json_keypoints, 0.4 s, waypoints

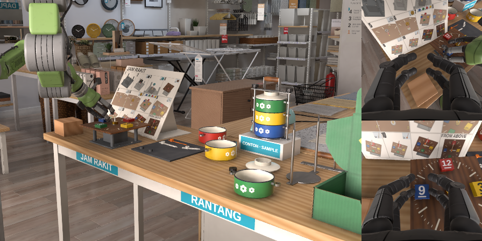R 551 37 101, 69 -15 -71, -20 -98 0, 25, tips 18 -20 146, 18 20 146, -18 22 147, -18 -22 147. L 559 205 197, 53 -59 -62, -74 -67 0, 21, tips 18 18 147, 18 -18 147, -18 -18 147, -18 18 147. Base. Camera -736 -1157 462, 82 53 -22, 54 -84 0
{"right": {"points": [468.0, 54.5, 185.8, 555.5, 58.7, 100.8, 546.4, 15.1, 101.0], "thumb": [18.4, -20.3, 146.5], "index": [18.4, 20.2, 146.5], "middle": [-18.4, 22.2, 146.9], "ring": [-18.4, -22.0, 146.7]}, "left": {"points": [496.1, 275.7, 270.8, 544.2, 191.7, 196.9, 574.4, 219.0, 196.8], "thumb": [18.5, 18.4, 146.7], "index": [18.4, -18.3, 146.5], "middle": [-18.4, -18.1, 146.7], "ring": [-18.4, 17.9, 146.5]}, "base": [0.0, 0.0, 0.000]}

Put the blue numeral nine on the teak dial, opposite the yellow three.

{"right": {"points": [471.2, 54.1, 185.9, 558.8, 58.5, 101.1, 549.6, 14.6, 101.2], "thumb": [18.4, -20.7, 146.4], "index": [18.4, 20.6, 146.3], "middle": [-18.4, -0.8, 138.0], "ring": [-18.4, -0.1, 138.7]}, "left": {"points": [496.4, 275.6, 270.9, 544.3, 191.7, 196.8, 574.8, 219.3, 196.7], "thumb": [18.5, 18.0, 146.0], "index": [18.4, -18.8, 146.0], "middle": [-18.4, -18.5, 146.2], "ring": [-18.4, 17.7, 146.1]}}
